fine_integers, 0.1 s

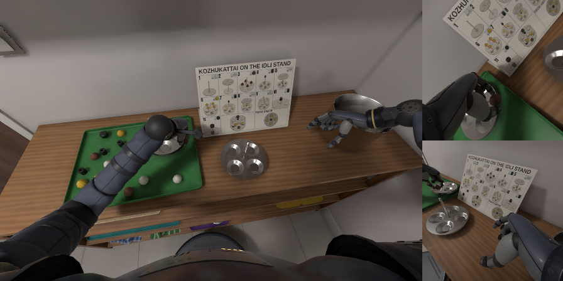R 463 -418 152, -19 46 -87, 92 38 0, 52, tips 15 1 124, 15 92 125, 6 44 74, -10 40 66, -22 39 60. L 517 80 92, 0 0 -100, -97 23 0, 13, tips 16 -27 124, 15 -66 125, 7 -45 65, -10 -42 57, -22 -41 52. Base. Head -3 55. Camera 122 -4 642, 57 -3 -82, -6 -100 0
46316,-41850,15213,-14909,-22286,-4005,5156,1523,133,12404,1538,9205,12523,614,4373,7396,-971,4027,6581,-2160,3929,5954,51740,7985,9205,-19465,24636,62,1338,1553,-2700,12382,1533,-6594,12494,671,-4483,6453,-980,-4249,5726,-2174,-4074,5224,0,0,0,-602,9600

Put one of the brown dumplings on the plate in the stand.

46313,-41845,15214,-14905,-22282,-4016,5190,1524,103,12401,1542,9223,12521,615,4374,7407,-1048,4034,6512,-2142,3930,5964,51034,2701,8593,-19463,24646,55,7,1565,-3356,12224,1597,-6025,12397,670,-4496,6461,-987,-4270,5713,-2144,-4076,5221,0,0,6,-609,9596
